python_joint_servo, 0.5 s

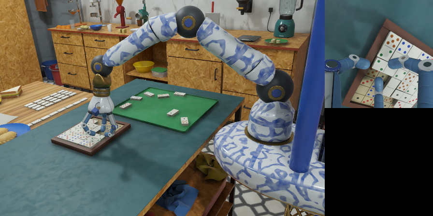R joints -19 47 7 75 5 53 20, 584 276 35, 3 19 -98, 100 3 3, 39, tips 0 -27 133, 24 14 132, -24 13 132. Torso joints 512. Base. Camera -110 892 546, 51 -75 -42, -84 -54 -5
arm.servo_j([-0.340, 0.815, 0.127, 1.301, 0.086, 0.930, 0.340])
arm.gripper.move(0.039)
arm.move_thumb(0.000, -0.027, 0.133)
arm.move_index(0.024, 0.014, 0.132)
arm.move_middle(-0.024, 0.013, 0.132)
torso.move(0.512)
base.move(0.000, 0.000, 0.000)

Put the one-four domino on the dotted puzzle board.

arm.servo_j([-0.201, 0.756, 0.091, 1.333, 0.081, 0.999, 0.252])
arm.gripper.move(0.038)
arm.move_index(0.023, 0.014, 0.132)
arm.move_middle(-0.023, 0.013, 0.133)
